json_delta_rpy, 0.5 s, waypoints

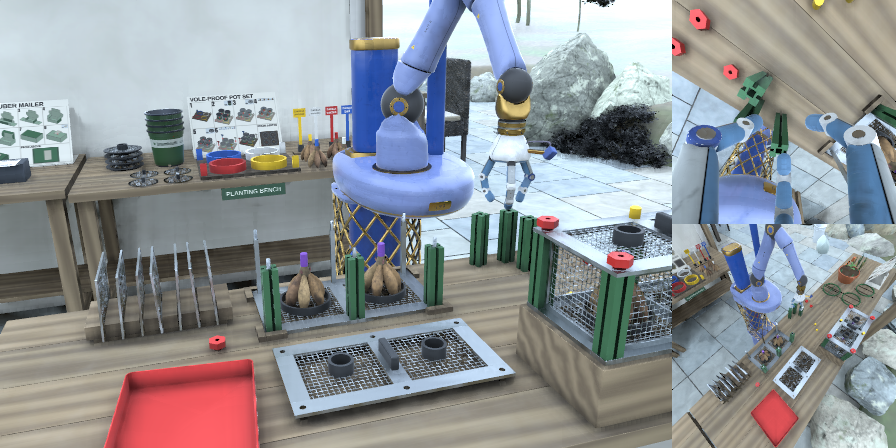R 382 127 182, 0 -1 -100, 11 -99 1, 56, tips 0 -36 147, 31 18 147, -31 18 147. Base. Camera 1543 -587 584, -91 24 -33, 27 96 -3

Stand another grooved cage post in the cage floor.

{"arm": {"position": {"x": -54.0, "y": 46.8, "z": -10.6}, "rotation": {"roll": 0.6, "pitch": 0.3, "yaw": 1.0}, "thumb": {"thumb_x": 0.0, "thumb_y": 0.2, "thumb_z": -0.1}, "index": {"index_x": 0.1, "index_y": 0.0, "index_z": -0.1}, "middle": {"middle_x": -0.1, "middle_y": 0.0, "middle_z": -0.1}}}
